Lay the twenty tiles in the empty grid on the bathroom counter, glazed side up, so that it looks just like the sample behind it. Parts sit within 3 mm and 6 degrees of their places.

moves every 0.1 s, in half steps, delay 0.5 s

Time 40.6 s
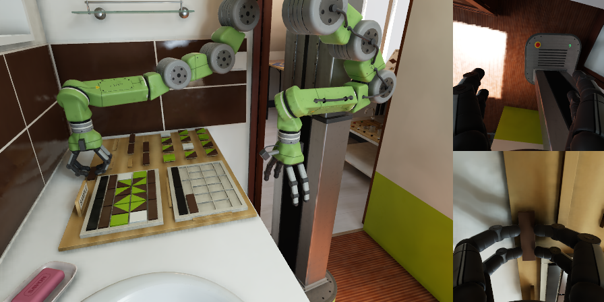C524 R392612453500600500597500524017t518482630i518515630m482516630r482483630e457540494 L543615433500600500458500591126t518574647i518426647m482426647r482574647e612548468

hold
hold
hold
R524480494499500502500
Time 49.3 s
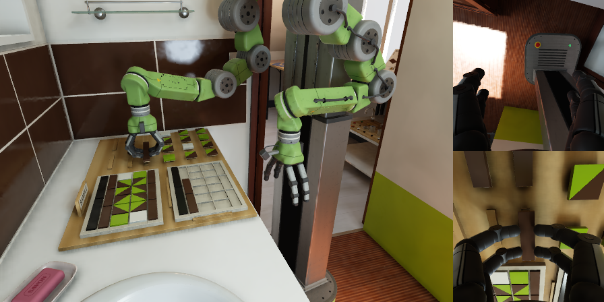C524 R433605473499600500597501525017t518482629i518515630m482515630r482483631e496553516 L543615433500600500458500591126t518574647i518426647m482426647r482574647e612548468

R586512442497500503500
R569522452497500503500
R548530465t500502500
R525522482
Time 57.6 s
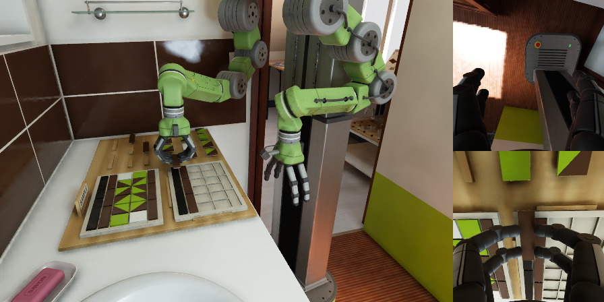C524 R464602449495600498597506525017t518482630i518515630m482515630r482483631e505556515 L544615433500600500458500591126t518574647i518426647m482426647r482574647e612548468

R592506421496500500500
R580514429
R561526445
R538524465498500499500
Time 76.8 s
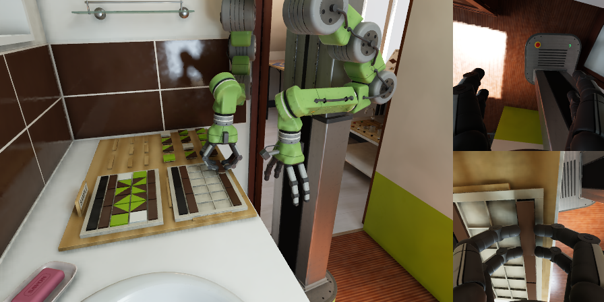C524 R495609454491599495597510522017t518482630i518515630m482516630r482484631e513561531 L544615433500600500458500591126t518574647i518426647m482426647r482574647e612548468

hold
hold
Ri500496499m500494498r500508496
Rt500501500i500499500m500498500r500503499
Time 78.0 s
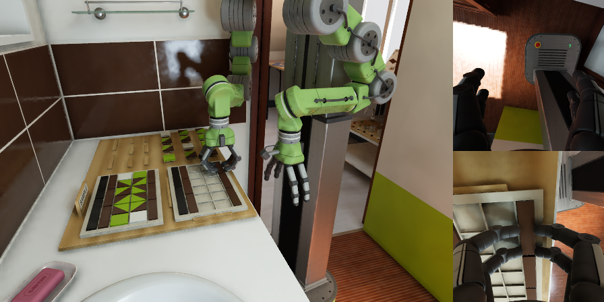C524 R495611454500600499597501522018t518481630i518515630m482516631r482483631e512561528 L544615433500600500458500591126t518574647i518426647m482426647r482574647e612548468

R428436536
R405454548
R395476553t500500499
R395492553
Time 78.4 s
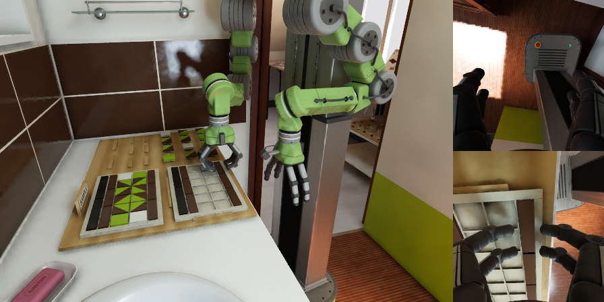C524 R494608454500600499597501522038t518472632i518526631m482526631r482474631e512560528 L544615433500600500458500591126t518574647i518426647m482426647r482574647e612548468

R393500552
R393500552
R392500554
R394500555e462504476
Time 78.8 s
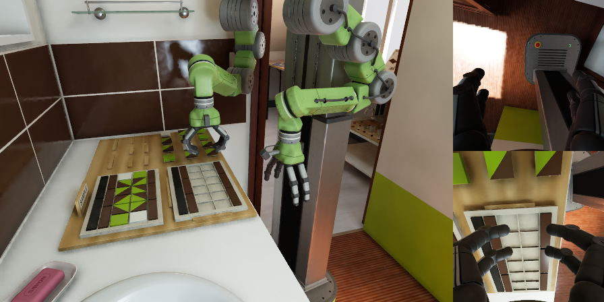C524 R478595462500600498597500522048t518468632i518532631m482532631r482468631e512552529 L544615433500600500458500591126t518574647i518426647m482426647r482574647e612548468

R394500555e452506474
R393500552e444500478
R393500552e439492480
R395500553502500501500e435484485
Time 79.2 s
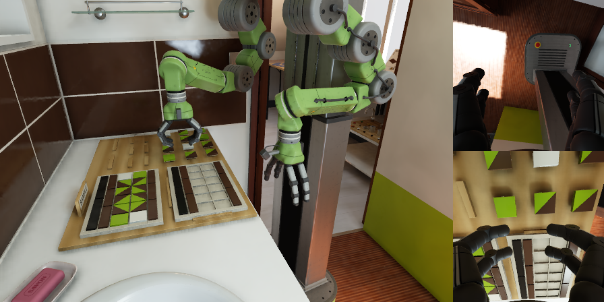C524 R456595473501600499597500522048t518468631i518532631m482532631r482468631e509550525 L544615433500600500458500591126t518574647i518426647m482426647r482574647e612548468

R394500555
R395500553
R395502553
R397498552
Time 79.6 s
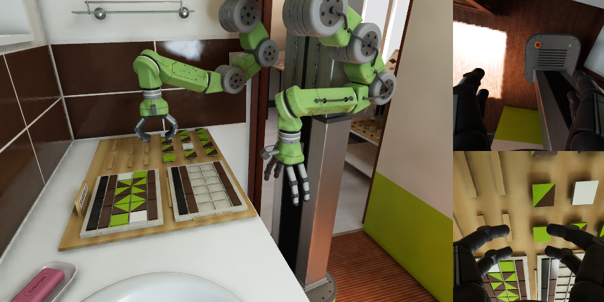C524 R435595484501600499597500522048t518468631i518532631m482532631r482468631e498550521 L543614433500600500458500591126t518574647i518426647m482426647r482574647e612549468

R417498540
R441498528
R471498514
hold
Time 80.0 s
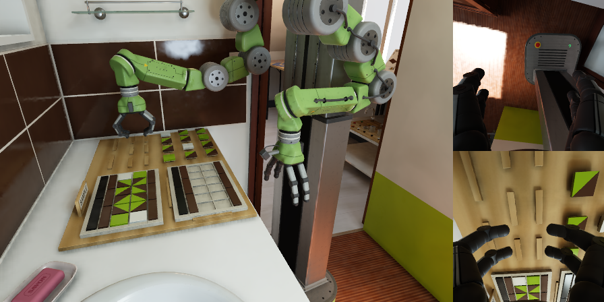C524 R413595496501600499597499522048t518468631i518532631m482532631r482468631e482547519 L543615433500600500458500591126t518574647i518426647m482426647r482574647e612548468

R502498501
hold
hold
hold
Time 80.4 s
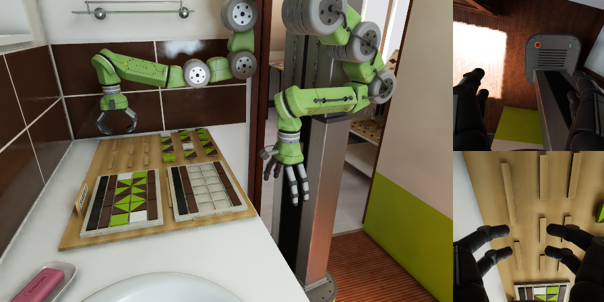C524 R397595504501600500597499522048t518468631i518532631m482532631r482468631e471544519 L543615433500600500458500591126t518574647i518426647m482426647r482574647e612548468

B497502500
B490506500
B479513500
B468520500
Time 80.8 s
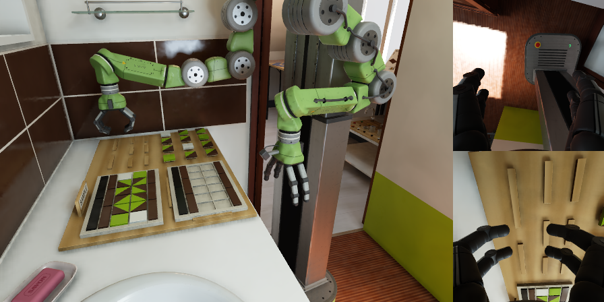C524 R397595504500600500597500522048t518468631i518532631m482532631r482468631e471544519 L543615433500600500458500591126t518574647i518426647m482426647r482574647e612548468

B459526500
B452531500
B447534499
B445535499
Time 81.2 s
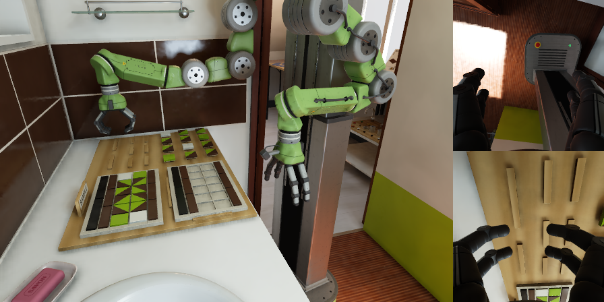C524 R399596504501600500597499522048t518468631i518532631m482532631r482468631e476544519 L545615433501600500458500591126t518574647i518426647m482426647r482574647e617548468

B445535500
B447534500
B451531500
B458526499
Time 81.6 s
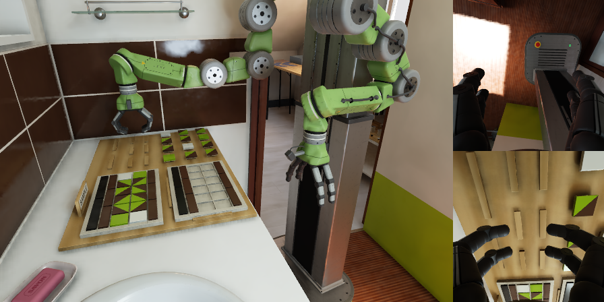C524 R421595501500600500597500522048t518468631i518532631m482532631r482468631e499544516 L567614430500600500458500591126t518574647i518426647m482426647r482574647e639548465

B467521500
B477515500
B488508500
hold
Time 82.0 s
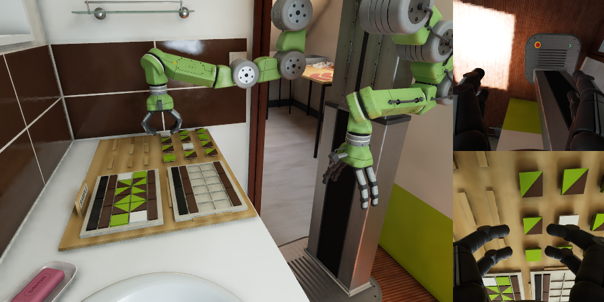C524 R448595497500600500598500522048t518468631i518532631m482532631r482468631e525544512 L594615426500600500458500591126t518574647i518426647m482426647r482574647e665548461

hold
hold
hold
hold
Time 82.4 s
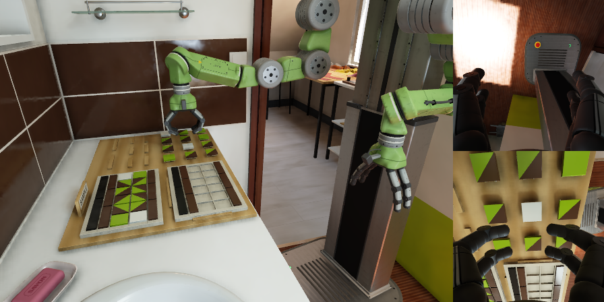C524 R464594495500600500598500522048t518468631i518532631m482532631r482468631e537544511 L610615424499600500458500591126t518574647i518426647m482426647r482574647e678548459

R507496503
R512506520
R518518542500498500500
R530530570
